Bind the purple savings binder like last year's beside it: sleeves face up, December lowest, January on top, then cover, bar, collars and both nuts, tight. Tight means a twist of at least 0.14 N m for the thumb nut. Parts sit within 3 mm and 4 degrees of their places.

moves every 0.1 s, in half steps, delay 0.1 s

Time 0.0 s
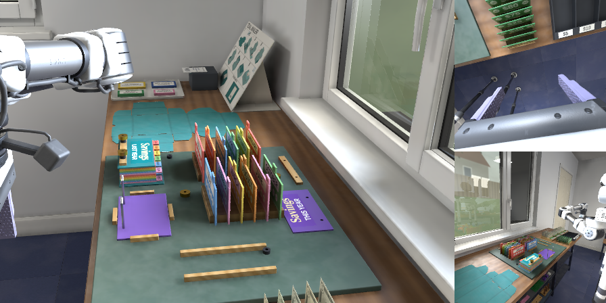C524 R436591367500600500517500402110e451552455

hold
R500496500
R500482500e500482500
R500466500e500464500
R500452500e500454500
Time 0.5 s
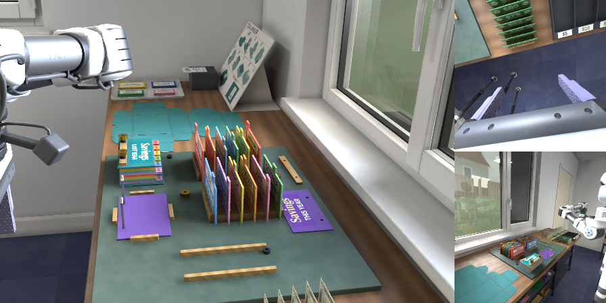C524 R436587367500600500517500402110e451547455

R500448500e498452499
R500452500e498456499
R500460500e500462500
R500462500e500462500
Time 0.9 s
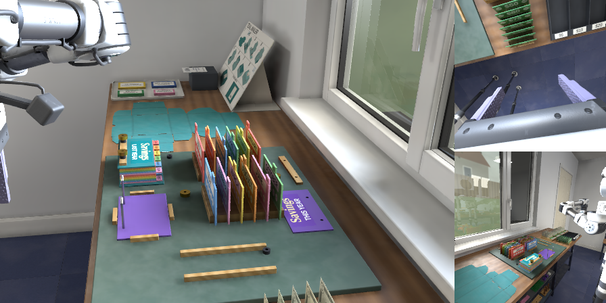C524 R436576367500600500517500402110e451538455

R500466500e502464501
R500476500e504470501
Re502484501
hold
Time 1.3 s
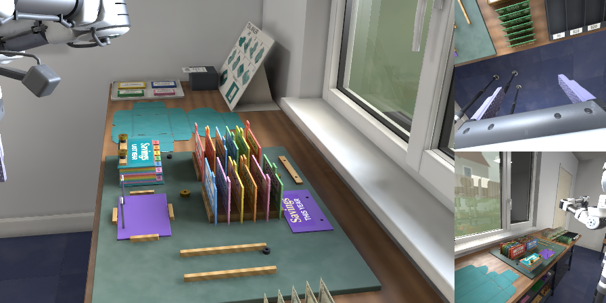C524 R436571367500600500518500402110e451532455

hold
hold
hold
R500500500
R498500499499500502500
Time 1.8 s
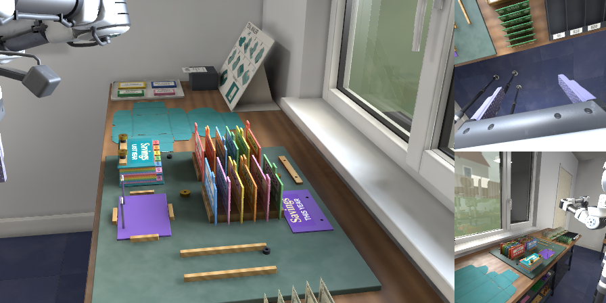C524 R436571367500600500517500402110e451532455

R494500498499498504500
R489500495500494508500
R484500491499492512500
R478498490498492514500
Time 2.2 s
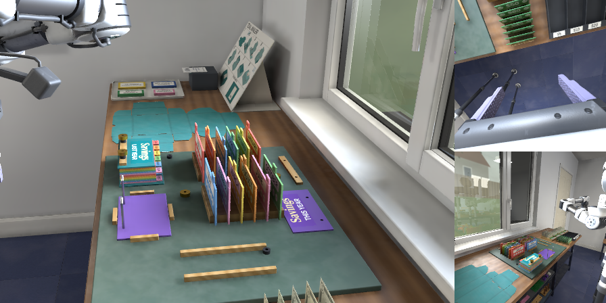C524 R434571367495600500520501402110e451533454

R472496488497490518500
R466494486498488522500
R463492485499486527500
R459490482500484531500
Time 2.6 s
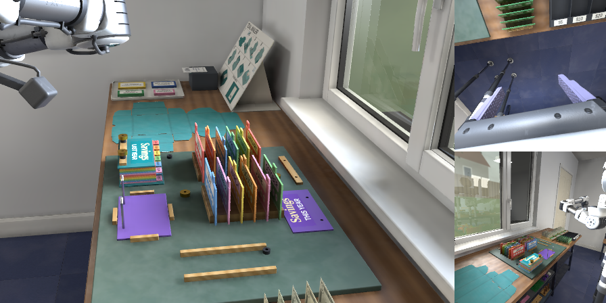C524 R428570364481598497528503404110e452537452

R455486481500482535500
R452480480502480538500
R450474480505478541500
R450468478508478546500
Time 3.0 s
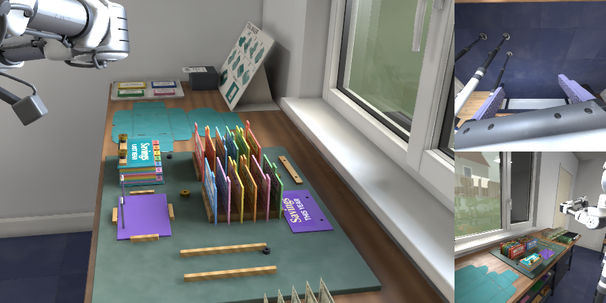C524 R418567360456590494539513409110e452542449

R452462478511478551500
R454454479514476554500
R458446478517478559500e496548478
R467438478520480562500e493554479
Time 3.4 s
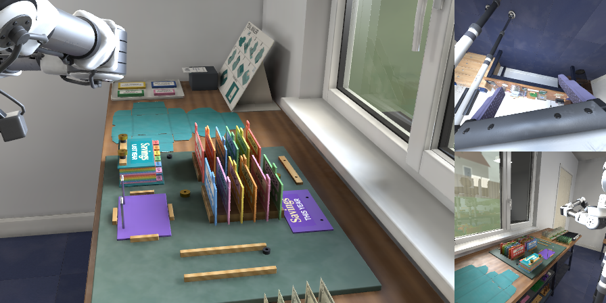C524 R408557355426567491545538419110e451551445

R475434478525482565500e493554479
R485426479528484570500e490554483
R500418479531488575500e487556480
R517416482534494578500e483560479
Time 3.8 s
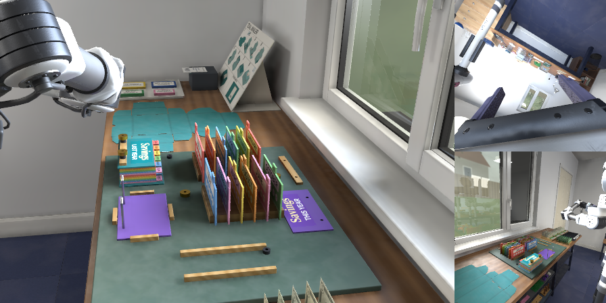C524 R403542351404525489526572435110e449562440

R536416481534500584500e478566475
R555418480531508590500e467572468
R573426483524514592500e459576461
R581444485511516588500e451576461
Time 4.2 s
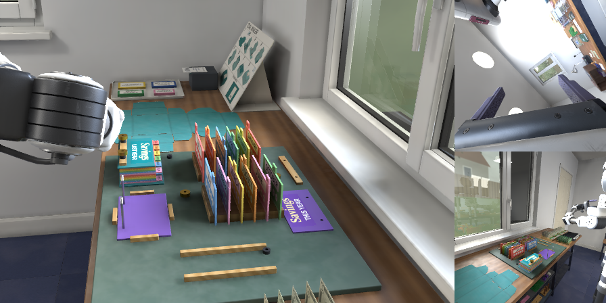C524 R413524347407465491472585456110e442577433

R576468488496514580500e443570457
R563488491485506568500e437566457
R548504491479496559500e434562461
R541520493477490552500e433554465
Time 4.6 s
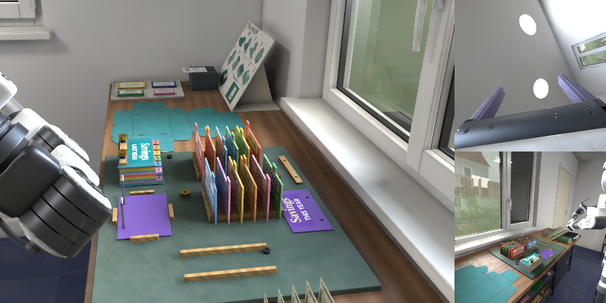C524 R428518344440420500428554457110e430591425

R542530497478486548500e434548469
R548538505479482546500e438544476
R559536521479480544500e447540481
R575528544477480539500e461530491
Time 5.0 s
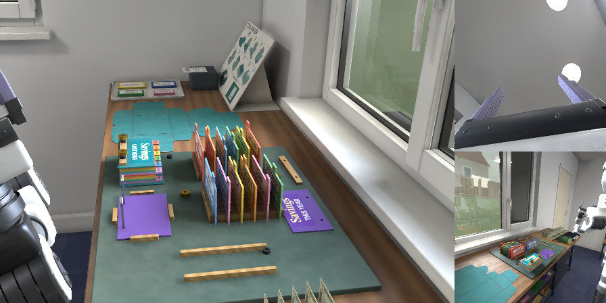C524 R439525345471405509420518442110e417601419

R591512575472480534500e476518495
R607498609465480528500e492508500
R614486642459478520500e508498502
R615482669454474514500e519490505
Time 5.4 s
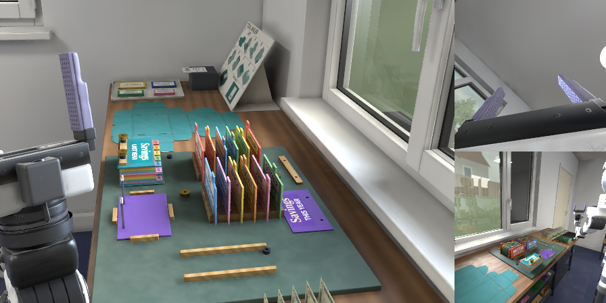C524 R460527364491405529430485430110e414603419

R607488688452470509500e525486507
R595502701451468505500e526484509
R580516705454466502500e526486511
R562528702456468500500e524486511
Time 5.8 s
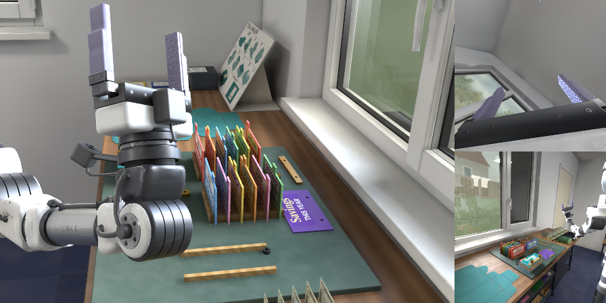C524 R482527405487420558448456427110e420600422

R547538694461470499500e521486508
R536540683467478499500e515488504
R533538669476490497500e508488500
R535532657485506494500e502484492
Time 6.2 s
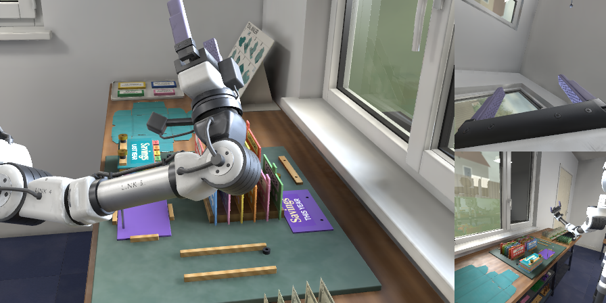C524 R492536446474437573462437432110e423598423

R541528649494526492500e494488486
R551524637498544491500e485490481
R559522614502554494500e483492481
R566518591500558500500e482494483
